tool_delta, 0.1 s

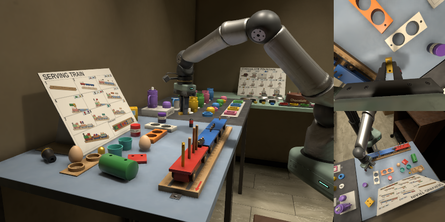R 76 231 1104, -1 100 0, -46 0 89, 17. Camera 318, 0 20 98, 100 -1 0

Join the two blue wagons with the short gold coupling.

R498445485501499477492
